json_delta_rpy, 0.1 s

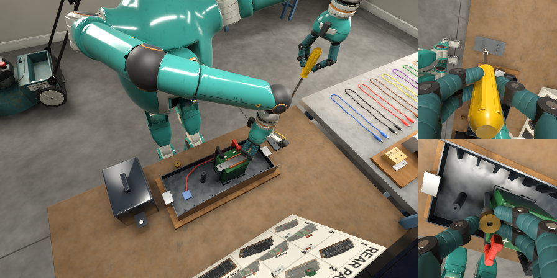R 479 98 153, 1 -3 -100, 40 -91 3, 16, tips 0 -17 145, 12 16 146, -12 17 147. L 391 318 364, 0 0 -100, 99 16 0, 13, tips 0 16 145, 12 -12 145, -12 -16 146. Base. Camera 704 -227 742, -46 31 -83, 47 88 6

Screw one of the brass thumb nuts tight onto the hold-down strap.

{"right": {"position": {"x": -0.5, "y": 0.0, "z": 0.3}, "rotation": {"roll": 0.0, "pitch": 0.0, "yaw": 12.6}, "grip": 0.18, "thumb": {"thumb_x": 0.0, "thumb_y": -1.7, "thumb_z": 0.1}, "index": {"index_x": 0.0, "index_y": 1.7, "index_z": 0.0}, "middle": {"middle_x": 0.0, "middle_y": 1.6, "middle_z": 0.1}}, "left": {"grip": 0.00}}
